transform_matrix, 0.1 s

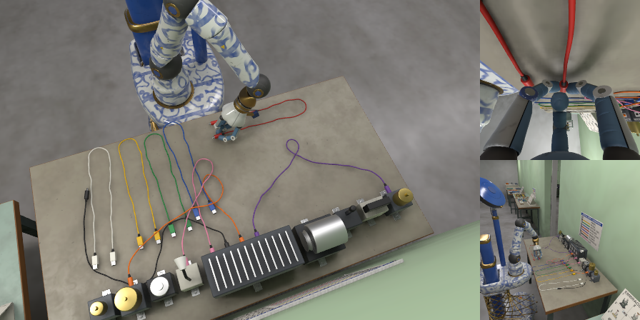R 316 102 20, 2 -55 -84, 87 -40 28, 13, tips 0 -7 146, 10 13 142, 18 -10 95. Base. Camera 866 -42 1086, -37 15 -92, 34 94 2
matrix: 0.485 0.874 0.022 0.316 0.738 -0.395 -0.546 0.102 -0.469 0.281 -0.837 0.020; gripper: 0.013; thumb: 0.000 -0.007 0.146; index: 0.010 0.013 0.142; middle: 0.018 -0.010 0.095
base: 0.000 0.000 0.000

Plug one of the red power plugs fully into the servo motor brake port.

matrix: 0.464 0.885 0.035 0.320 0.749 -0.371 -0.549 0.119 -0.473 0.281 -0.835 0.042; gripper: 0.001; thumb: 0.000 0.005 0.139; index: -0.002 -0.003 0.132
